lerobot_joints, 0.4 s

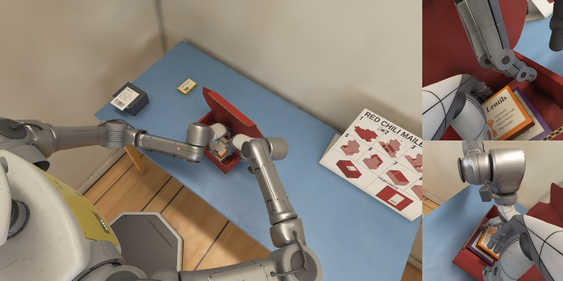R joints 59 49 -64 99 96 -56 -38, 621 -114 917, 0 0 -100, 0 100 0, 32, tips 15 26 134, 24 75 135, 6 75 135, -12 75 132. L joints 36 13 -52 92 3 -83 62, 643 -2 836, 0 0 -100, -100 1 0, 100, tips 9 8 133, 25 -109 135, 7 -109 135, -11 -110 131. Torso joints 782. Base. Camera 246 -297 1828, 34 29 -89, 70 -71 3
{"right_j1.pos": 58.6, "right_j2.pos": 49.2, "right_j3.pos": -63.5, "right_j4.pos": 99.2, "right_j5.pos": 95.5, "right_j6.pos": -56.0, "right_j7.pos": -38.4, "right_grip.pos": 31, "right_thumb_x.pos": 14.6, "right_thumb_y.pos": 26.3, "right_thumb_z.pos": 133.7, "right_index_x.pos": 24.4, "right_index_y.pos": 75.0, "right_index_z.pos": 135.1, "right_middle_x.pos": 6.4, "right_middle_y.pos": 74.7, "right_middle_z.pos": 135.4, "right_ring_x.pos": -11.6, "right_ring_y.pos": 75.2, "right_ring_z.pos": 131.6, "left_j1.pos": 35.7, "left_j2.pos": 12.5, "left_j3.pos": -52.5, "left_j4.pos": 91.8, "left_j5.pos": 3.4, "left_j6.pos": -82.6, "left_j7.pos": 62.2, "left_grip.pos": 97, "left_thumb_x.pos": 9.1, "left_thumb_y.pos": 7.6, "left_thumb_z.pos": 133.2, "left_index_x.pos": 25.1, "left_index_y.pos": -109.0, "left_index_z.pos": 135.4, "left_middle_x.pos": 6.9, "left_middle_y.pos": -108.8, "left_middle_z.pos": 134.8, "left_ring_x.pos": -11.0, "left_ring_y.pos": -109.5, "left_ring_z.pos": 131.1, "t1.pos": 781.7, "forward.pos": 0.0, "left.pos": 0.0, "turn_left.pos": 0.0}

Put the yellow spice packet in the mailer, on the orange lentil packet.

{"right_j1.pos": 58.6, "right_j2.pos": 49.2, "right_j3.pos": -63.5, "right_j4.pos": 99.2, "right_j5.pos": 95.5, "right_j6.pos": -56.0, "right_j7.pos": -38.4, "right_grip.pos": 32, "right_thumb_x.pos": 14.2, "right_thumb_y.pos": 25.6, "right_thumb_z.pos": 134.5, "right_index_x.pos": 25.0, "right_index_y.pos": 75.5, "right_index_z.pos": 135.6, "right_middle_x.pos": 6.5, "right_middle_y.pos": 74.9, "right_middle_z.pos": 135.5, "right_ring_x.pos": -11.6, "right_ring_y.pos": 75.2, "right_ring_z.pos": 131.6, "left_j1.pos": 37.7, "left_j2.pos": 12.6, "left_j3.pos": -50.1, "left_j4.pos": 96.4, "left_j5.pos": 5.2, "left_j6.pos": -88.5, "left_j7.pos": 60.5, "left_grip.pos": 97, "left_thumb_x.pos": 9.1, "left_thumb_y.pos": 8.2, "left_thumb_z.pos": 133.4, "left_index_x.pos": 25.0, "left_index_y.pos": -109.0, "left_index_z.pos": 135.4, "left_middle_x.pos": 6.9, "left_middle_y.pos": -109.1, "left_middle_z.pos": 134.8, "left_ring_x.pos": -10.9, "left_ring_y.pos": -109.6, "left_ring_z.pos": 131.0, "t1.pos": 781.8, "forward.pos": 0.0, "left.pos": 0.0, "turn_left.pos": 0.0}
